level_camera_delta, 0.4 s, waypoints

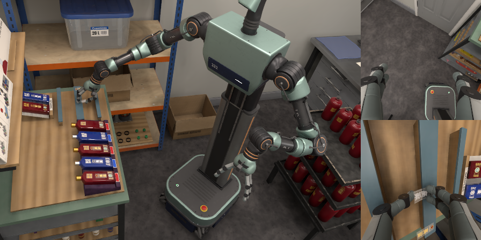R -380 1277 1349, -45 88 -13, -85 -47 -26, 20, tips 0 -19 146, 12 18 147, -12 18 147. L 349 1079 725, -29 90 -32, -73 0 68, 126, tips 0 75 145, 12 -74 147, -12 -74 147. Base. Camera 1331, 9 71 70, 99 -13 0

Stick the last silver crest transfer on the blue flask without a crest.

R503496501499500500484t500508500i500491500m500492500 L501500500500500499500 B500501500
